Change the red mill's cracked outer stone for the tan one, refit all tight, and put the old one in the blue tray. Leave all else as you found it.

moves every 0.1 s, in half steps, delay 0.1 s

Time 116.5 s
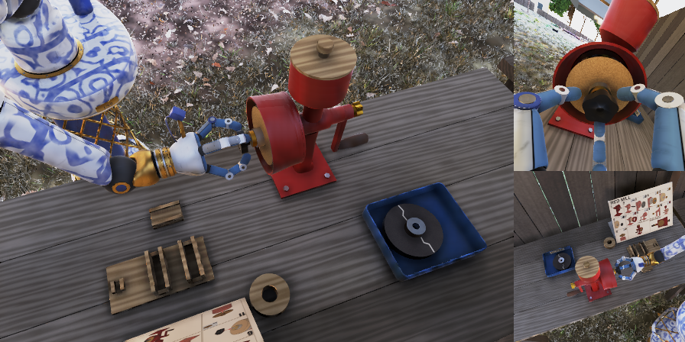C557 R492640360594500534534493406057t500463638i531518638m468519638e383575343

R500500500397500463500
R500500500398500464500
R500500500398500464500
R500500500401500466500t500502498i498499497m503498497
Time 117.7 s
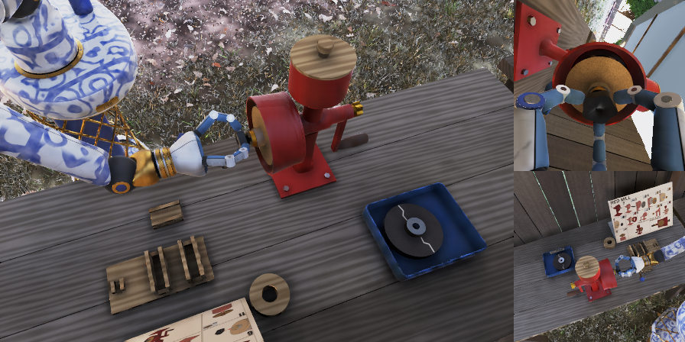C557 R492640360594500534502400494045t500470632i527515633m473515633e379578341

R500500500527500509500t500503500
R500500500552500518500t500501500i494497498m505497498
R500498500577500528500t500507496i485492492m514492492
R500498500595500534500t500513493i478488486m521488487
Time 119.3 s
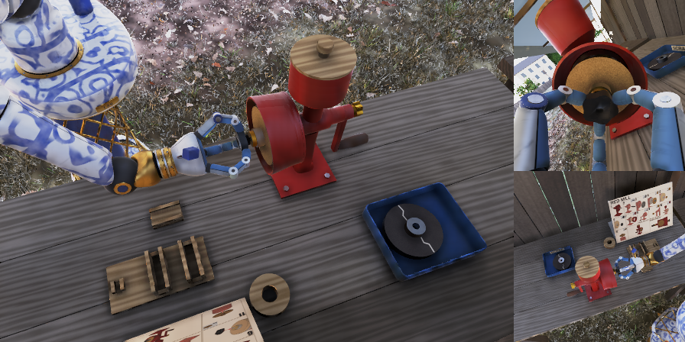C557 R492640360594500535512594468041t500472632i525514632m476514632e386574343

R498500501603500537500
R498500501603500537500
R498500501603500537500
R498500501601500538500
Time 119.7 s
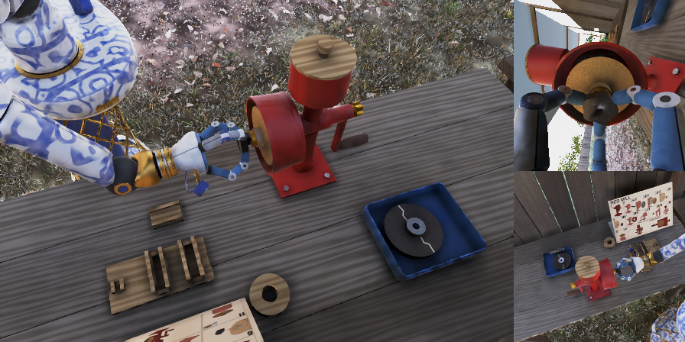C557 R493640360594499534485589543041t500471632i525514632m476514632e387574344

R498500501601500538500t500515492m519488487
R498500501601500538500
R498500501603500537500
R498500501603498539500
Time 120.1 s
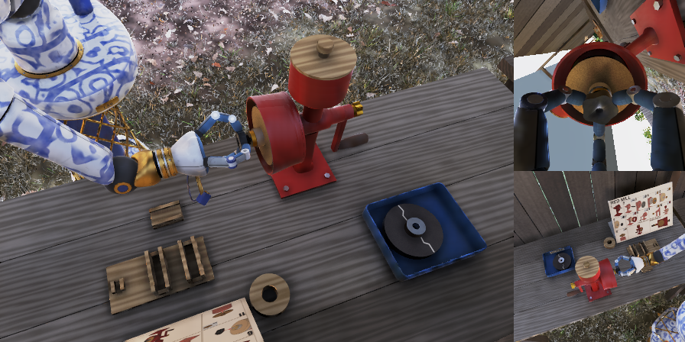C557 R493640360594499533467518593041t500471632i525514632m476514632e388573344

R498500501603498537500
R498500501603500537500
R498500501603500537500
R498500501600498536500
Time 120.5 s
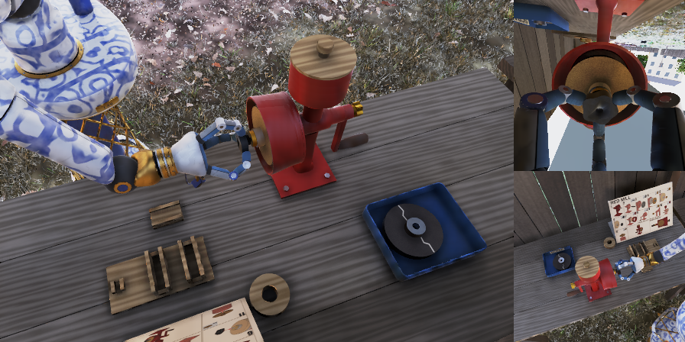C557 R493640360594500533473440576041t500471632i525514632m476513632e388572344

R498500501584498529500
R498500501564500522500
R498500501537500513500
Ri479487486
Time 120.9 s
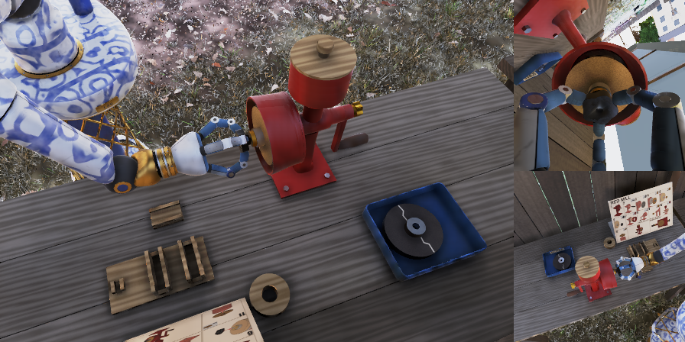C557 R493640360594500533487408538041t500471632i525514632m476513632e389572345

hold
hold
hold
hold
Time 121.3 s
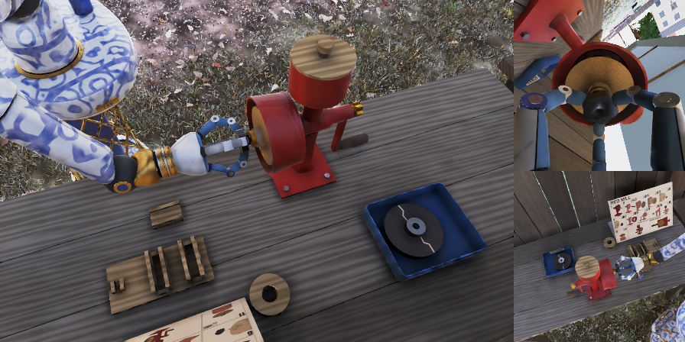C557 R493640360594500534487408537041t500471632i525514632m476513632e389572345

Rt500508496i489493494m510494495
Rt500501500i499500500m501500500
R498500501497498499500t500499500i501500500m499500500
Rt500498500i501501500m499501500
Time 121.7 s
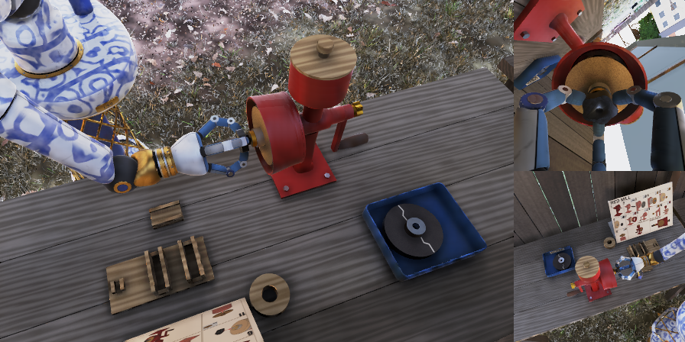C557 R492640360594500534487408538043t500471633i526515633m474514632e389572345

R500500500497500499500t500498500i501501500m499501500
R500500500494500496500t500497500i502501500m499501500
R500500500472500489500t500494505i506503506m495504506
R500500500448500482500t500495505i505503506m494505507
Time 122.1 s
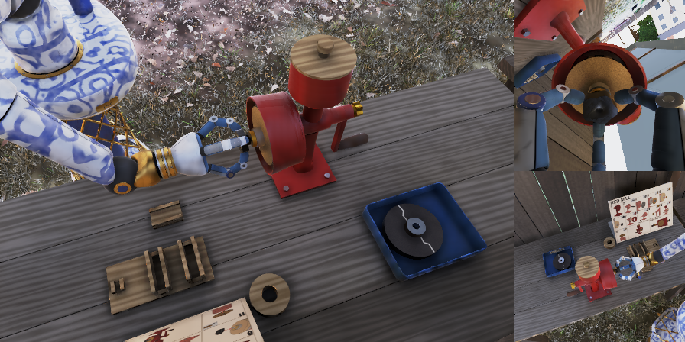C557 R493640360594500534483413546050t500467634i529516634m472515634e389572345

R498498501425500473500i503502504m496503505
R500498500408500467500m499501501
R500500500400500464500
R500500500397500463500
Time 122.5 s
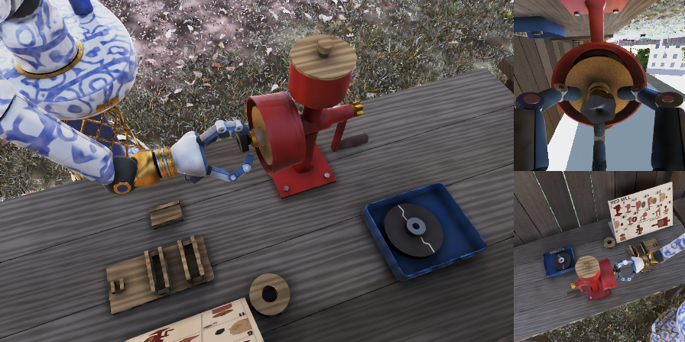C557 R492640360594500534468464588057t500464638i532518638m468519638e388572344

R500500500397500463500
R501498502398500464500
R501498502398500464500
R500500500398500464500
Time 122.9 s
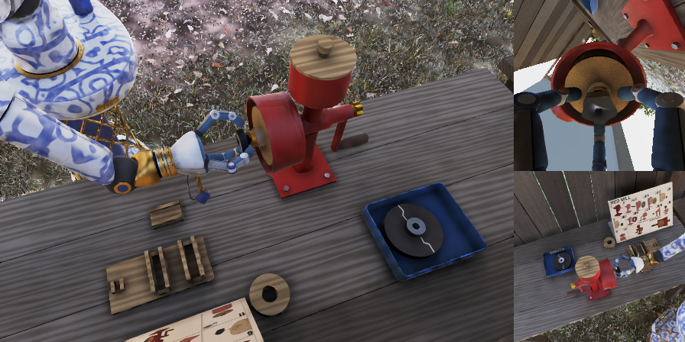C557 R493640360594500534469544584057t500464638i532518638m468519638e388572344

R500500500398500464500
R500500500397500463500
R498500501397498463500
R500500500397498463500
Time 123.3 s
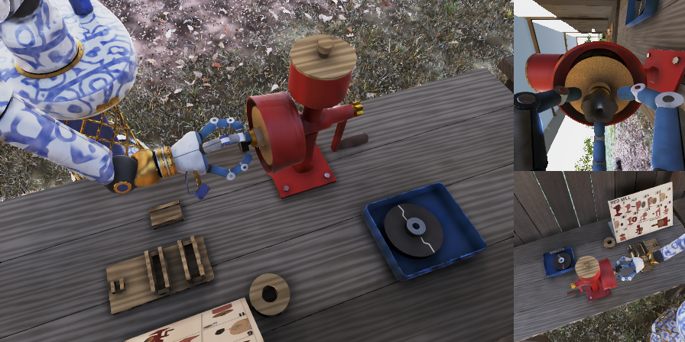C557 R492640360594500534490596528057t500464638i532518638m468519638e387573344

R500500500400500464500
R500500500400500464500
R500498500397500463500
R500498500397500463500
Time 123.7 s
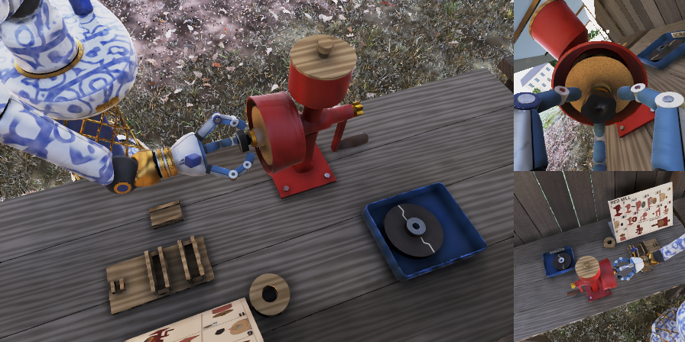C557 R493640360594500534517587454057t500464638i532518638m468519638e386574343

R500500500398500464500
R500500500398500464500
R500500500397498463500
R498500501397498463500
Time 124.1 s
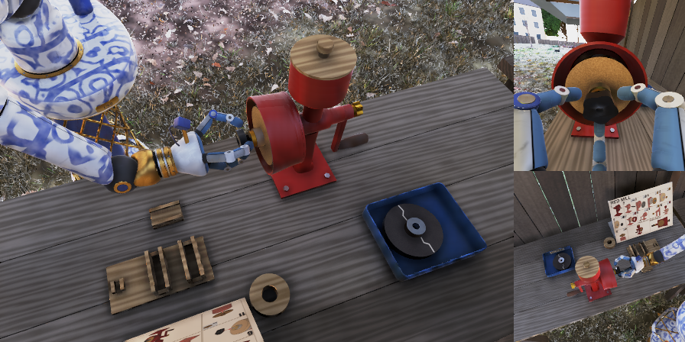C557 R493640360594500534533523409057t500464638i532518638m468519638e384575343

R500500500398500464500
R500498500398500464500
R500498500398500464500
R500500500398500464500
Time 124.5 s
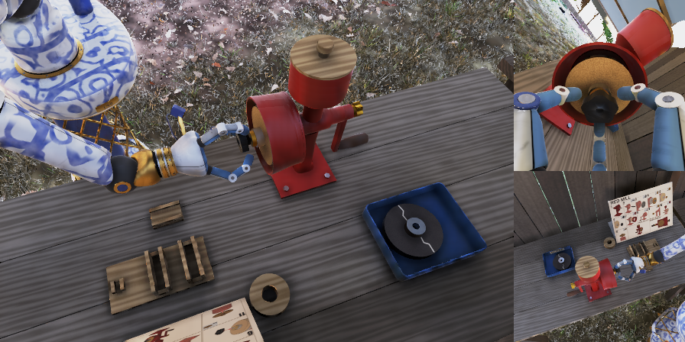C557 R493640360594500534529445421057t500464638i532518638m468519638e383576342

R500500500397498463500
R498500501403498465500t500502498i497499497m503498497
R498500501416500471500t500505495i495498495m504497495
R500498500435500476500m504497495
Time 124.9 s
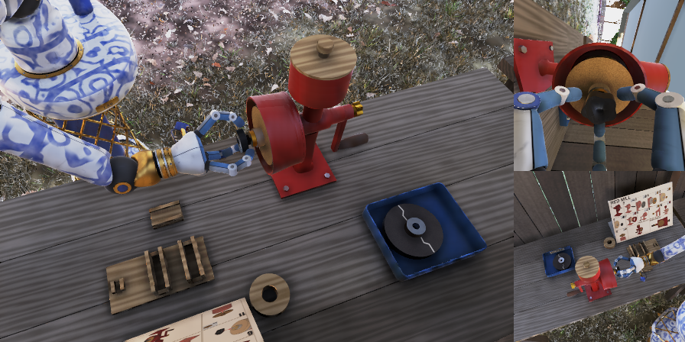C557 R492640360594500534508403478052t500466636i529517636m471517636e381578342

R500498500464500486500i496498497m504498497
R500500500i497498499m504498499
Rt500501500i497498500
R500500500503500501500t500502500i495497500m499501500
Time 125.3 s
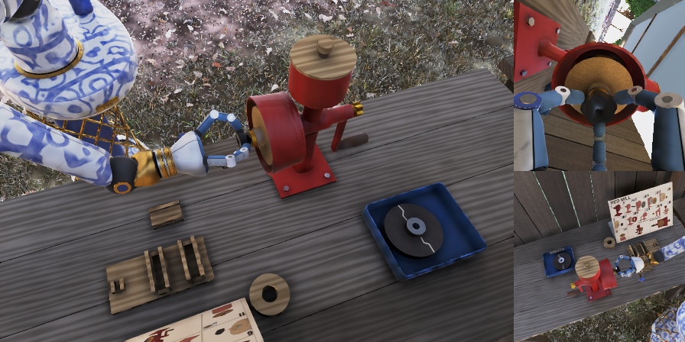C557 R492640360594500534502400494045t500469633i526515633m473515633e380578341

Rt500503500i500500499
R500500500505500502500t500503500i500500499
R500500500528500511500t500498501i498499499
R500500500553500520500t500504498i489493495m509495496
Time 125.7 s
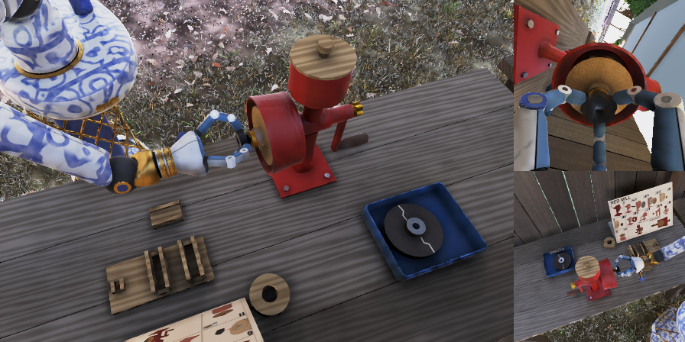C557 R492640360594500534506401485045t500470633i526515633m472516633e380578342

R500498500577500528500t500511494i480489488m518490490
R502500499592500533500t500516491i476487484m522487486
R499502498599500534500
R499502498603500537500t500514493i477489485
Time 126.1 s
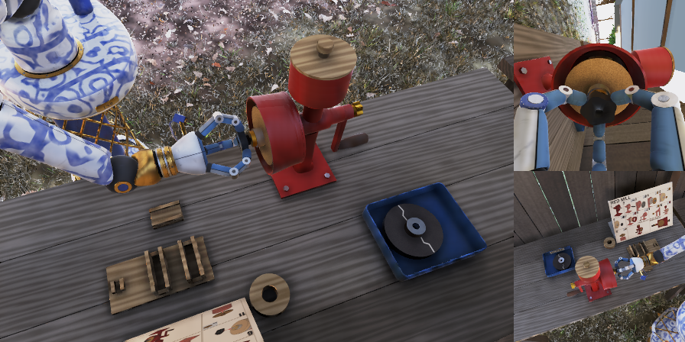C557 R493640360594500534526435429040t500472632i524512632m474514632e382576342

R497502499603500537500m520489488
R497502499603502537500t500513493
R497502499603502537500
R497502499603500537500
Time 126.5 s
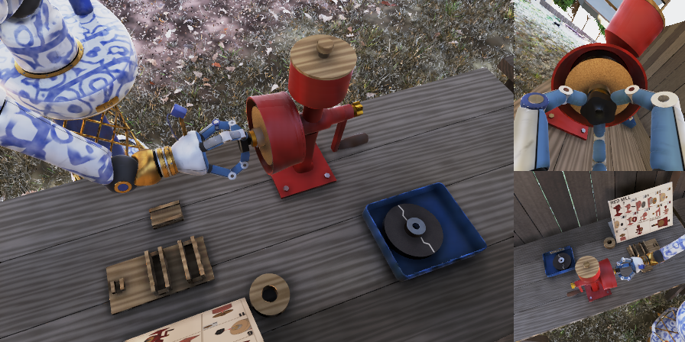C557 R493639360594500534534511406040t500472632i525512632m475515632e384575343

R498504501602500536500
R498504501602500536500
R496502501603500537500
R496502501603500537500
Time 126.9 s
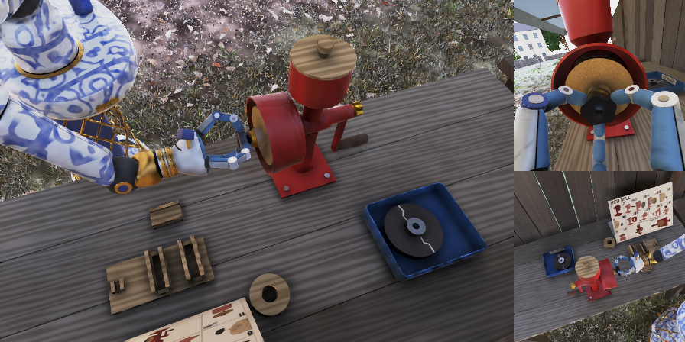C557 R493639360594500534524573436040t500472632i525512632m475514632e385574343

R496502501603500537500
R496502501602500536500i476491485
R497502503603502537500
R497500503603500537500
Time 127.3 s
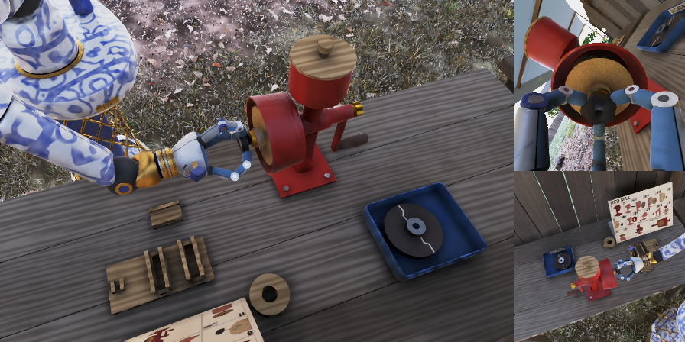C557 R493640360594500534494599516040t500472632i525512632m475514632e387573344

R497500503603500537500
R497500503603500537500
R497498503602500536500
R497498503602500536500
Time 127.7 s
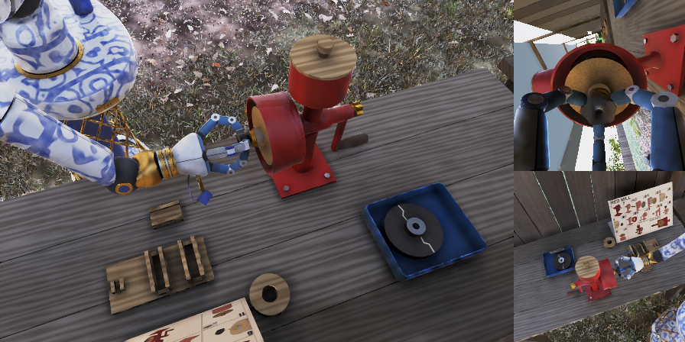C557 R493640360594500534471555579040t500472632i524512632m475514632e388573344

R497498503603500537500
R496498501603500537500
R496496501602500536500
R496496501602500536500
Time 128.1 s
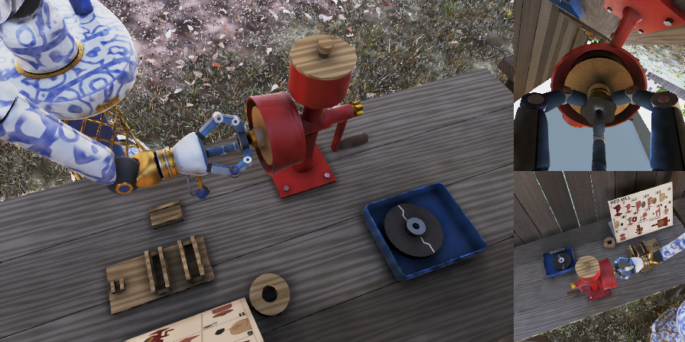C557 R493640360594500534467476591040t500472632i524512632m474514632e389573344

R498496501603500537500
R498496501600500536500
R497498499585500531500
R497498499565500524500
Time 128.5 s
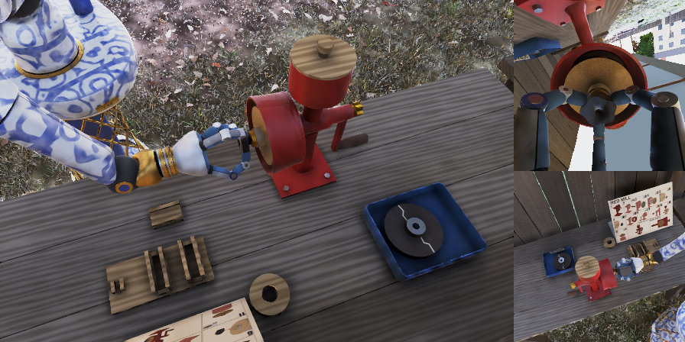C557 R493640360594500534482416550040t500472632i524512632m474514632e389572345

R497498499536500514500
R497498499512500504500
hold
Rm521490488
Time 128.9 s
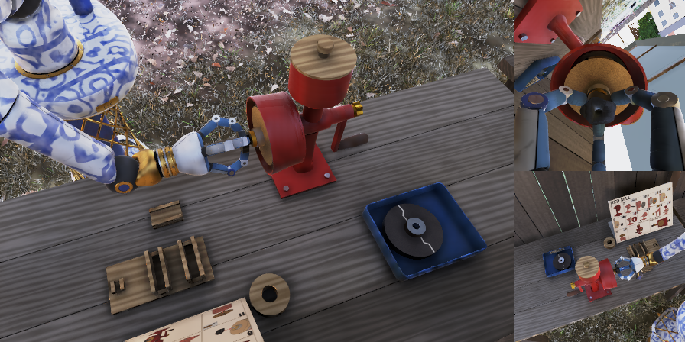C557 R493640360594500534487407536040t500472632i524512632m474514632e389572345

hold
hold
Rt500511495i481492489m518492491
R497498499497500499500t500504498i492497496m507497497
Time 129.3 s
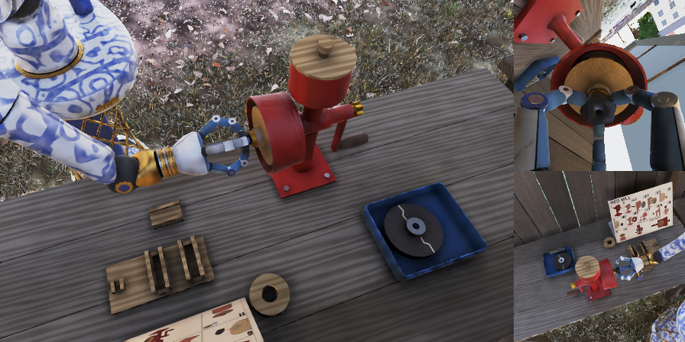C557 R493640360594500534487407536040t500472632i524512632m474514632e389572345

Rt500499500i500500501m500500501
R499498498497500499500t500499500i501500500m499500500
Rt500499500i501501500m499501500
R499500498493500498500t500498499i501501499m499501500
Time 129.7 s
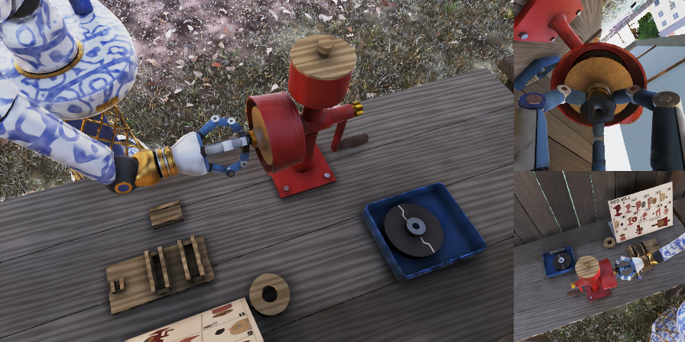C557 R493640360594500534486408537045t500470633i527513633m473514633e389572345

R500500500471500492500t500496502i504503502m496503504
R500500500448500482500t500494505i506505506m495504507
R500500500423500472500t500496505i505505506m497503505
R500500500405500466500i502503503
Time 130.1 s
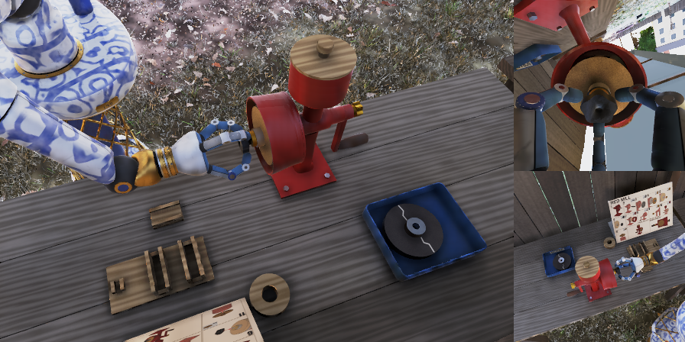C557 R493640360594500534478424561055t500465636i531516636m468517638e389572345

R498500501400500464500
R500500500398500464500
R500500500398500464500
R500498500397500463500m500500499
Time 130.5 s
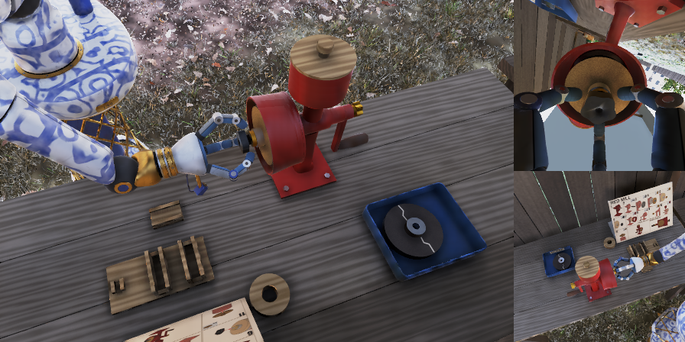C557 R493640360594500534466493594057t500464638i532518638m468518638e388572344

R500498500398500464500
R500500500398500464500
R501500502397498463500
R500500500397498463500
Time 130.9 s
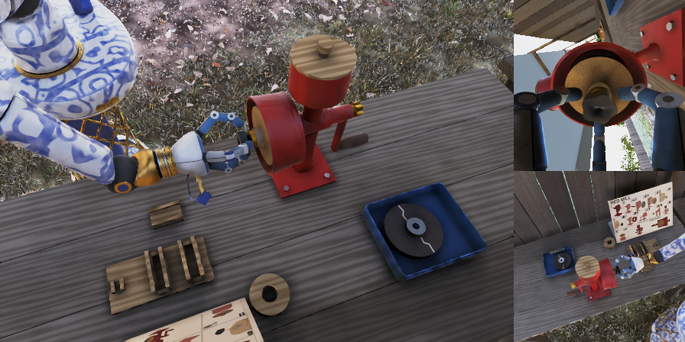C557 R493640360594500534478575562057t500464637i532518638m469518638e388573344

R500500500398500464500
R498498501398500464500
R500498500397500463500
R500500500399500462500
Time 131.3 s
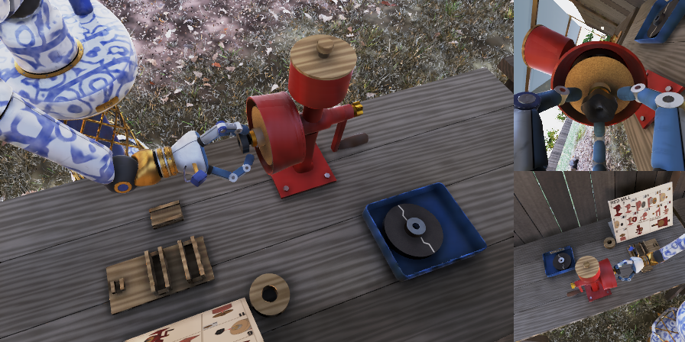C557 R493640360594500534503599490057t500464637i532518638m468518638e387573344

R500500500397500463500
R500500500398500464500
R500500500398500464500
R500500500397498463500
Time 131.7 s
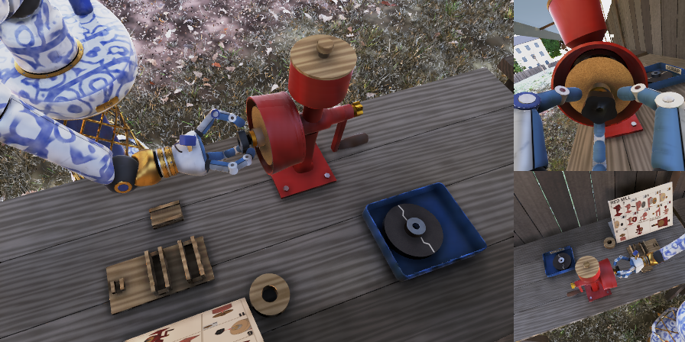C557 R493640360594500534524569432057t500464637i532518638m468518638e386574343

R498500501398498464500
R500500500398500464500
R500498500397500463500
R500498500397500463500
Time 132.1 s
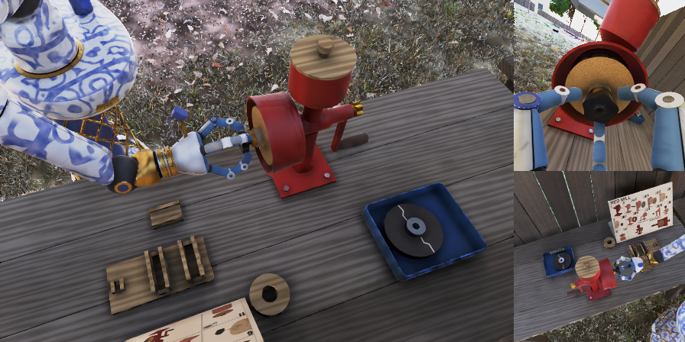C557 R493640360594500534534483407057t500464637i532518638m468518638e384575343

R500500500398500464500
R500500500398500464500
R500500500398498464500
R500500500401498466500t500501499i497498497m503499497
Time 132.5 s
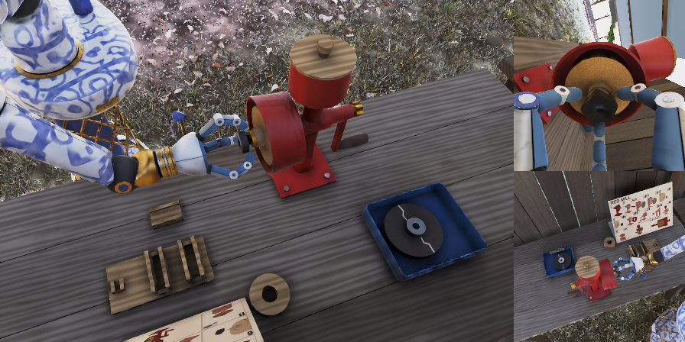C557 R493640360594500534521423440057t500464637i532518638m468518638e383576342

R500498500416500471500t500504495i495497495m504497495
R498498501435500476500m504497495
R498500501464500486500i496498497m504498497
Rt500502499i496498499m504498499
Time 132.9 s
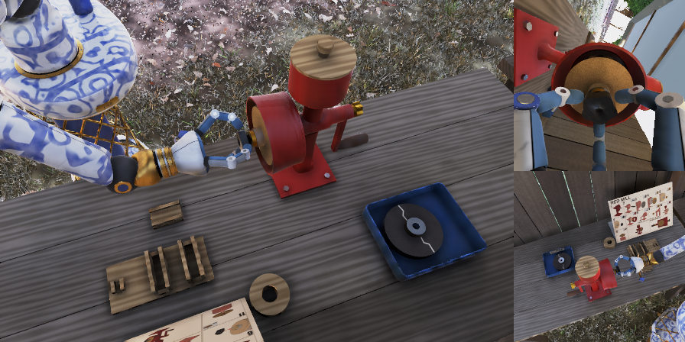C557 R493640360594500534502400493047t500468633i527516633m472515633e381577342

Rm500501500
R500498500503500501500t500502500i499500500m499501500
R500500500t500503500
R500500500505500502500
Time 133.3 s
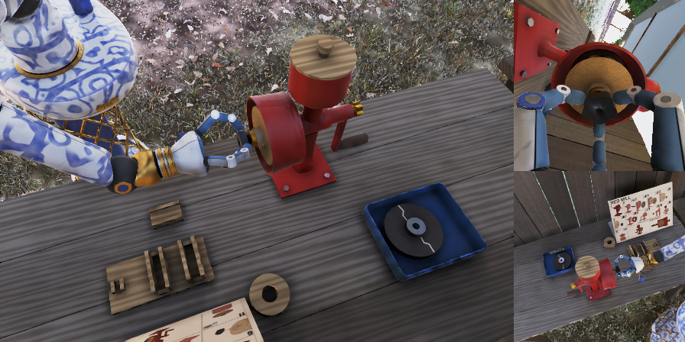C557 R493640360594500534502400493045t500470633i526515633m472516633e381577342

R500500500528500511500
R500498500553500520500t500504498i494497497m505497498
R500498500577500526500t500511495i485492492m514492493
R500500500592500533500t500517492i478488486m521488488
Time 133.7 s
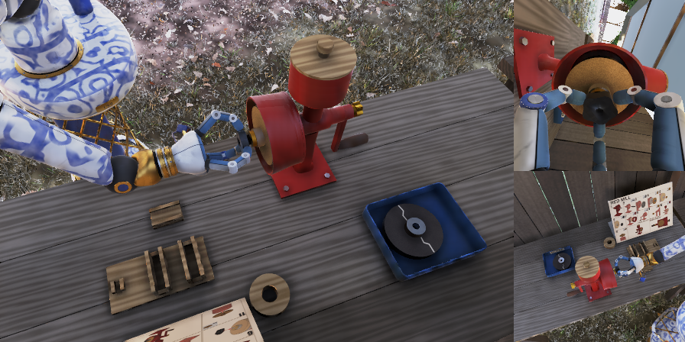C557 R493640360594500534512407466043t500471633i525514633m473515632e382577342

R500500500600500536500t500518491i478488485m521488487
R499500498603500537500t500517491
R499500498604500537500
R499500498603502537500
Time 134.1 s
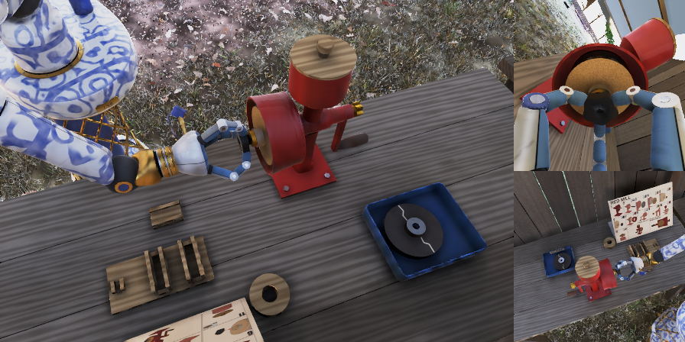C557 R493640360594500535532461414040t500473632i524514632m474515632e384575343

R499500498602502536500
R499502498602502536500
R499502498602500536500
R499502498603500537500
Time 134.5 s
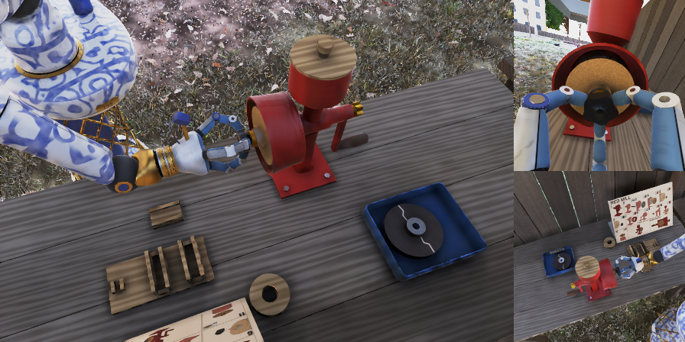C557 R493639360594500535530549418040t500473632i524514632m475515632e386574343

R500504500603502537500
R498504501603502537500
R498504501603502537500
R498504501603502537500
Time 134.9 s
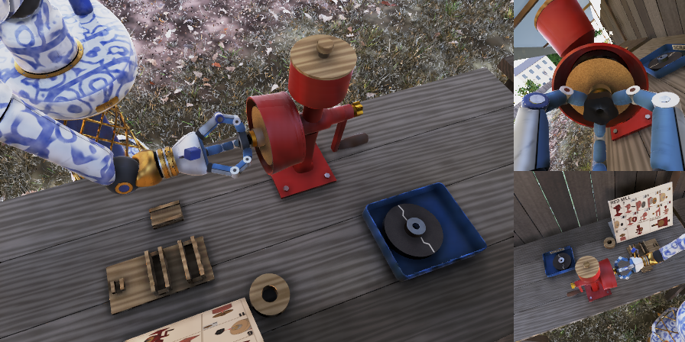C557 R493639360594499534509597478040t500473632i525513632m475515632e387574344

R498502501603500537500
R499502503603500537500
R497502503601500540500
R497502503601500540500
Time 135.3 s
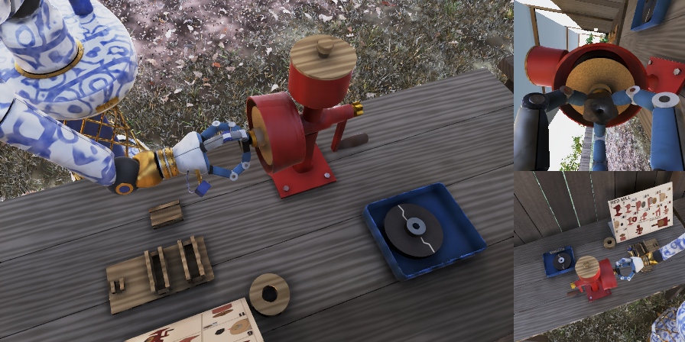C557 R493640360594499534482584552040t500473632i525514632m475515632e388573344

R497502503603500537500
R497500503603500537500
R497500503601500538500
R497500503601500538500
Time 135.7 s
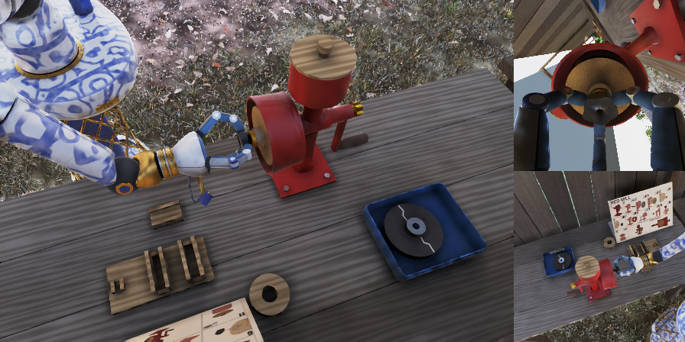C557 R493640360594499534467517593040t500473632i524514632m475515632e389573344

R497498503603498537500
R497498503603498537500
R497498503603500537500
R499498503597500535500i478489486
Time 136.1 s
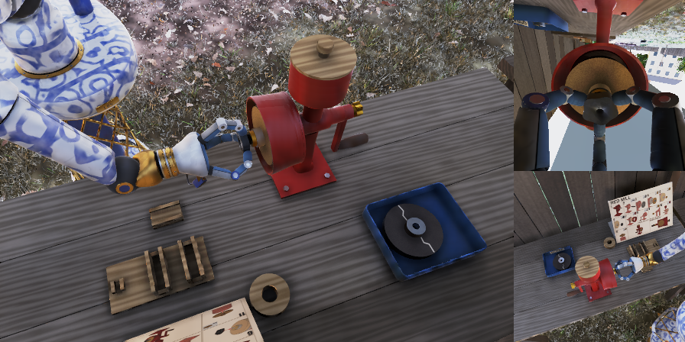C557 R493640360594500534471448580040t500473632i524514632m475515632e389572344

R499498503584498529500
R498498501567498523500
R498496501537498513500
hold
